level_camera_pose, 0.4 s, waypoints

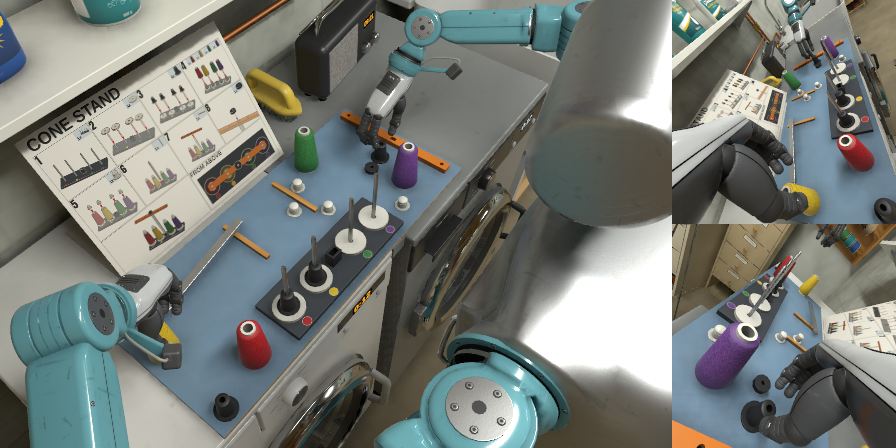R 93 786 829, 0 100 0, -75 0 -66, 36, tips 15 21 125, 21 72 125, 4 72 126. L -221 646 332, 0 100 0, -6 0 -100, 35, tips 15 -22 124, 21 -72 125, 4 -72 125. Base. Camera 859, 0 79 61, 100 0 0
R523696457500600500425500434036t500500500i500500500m500500500 L445661333500600500494500400035t500500500i500500500m500500500 B500500500

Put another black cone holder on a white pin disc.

R523703457500600500426500433036i500501500 L445662333500600500494500400035m500501500
